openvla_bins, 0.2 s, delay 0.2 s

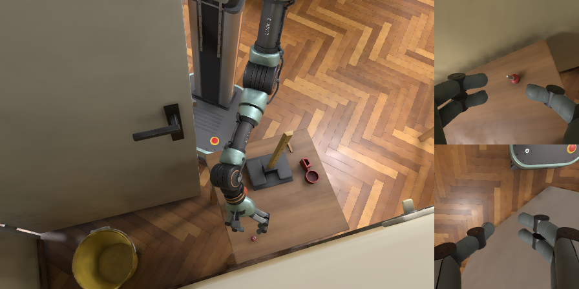R -401 -193 1245, -2 37 93, 92 38 -13, 29, tips 0 -24 146, 12 22 147, -12 22 147. L 108 273 1034, 35 78 51, -90 14 40, 42, tips 0 30 129, 12 -29 130, -12 -29 130. Base. Camera 1141, 2 -37 -93

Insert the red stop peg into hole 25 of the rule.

128 128 128 128 128 128 60 128 128 128 128 128 128 128 128 128 132 139 138 128 128 128 34 128 126 128 128 131 128 128 132 128 128 128 128
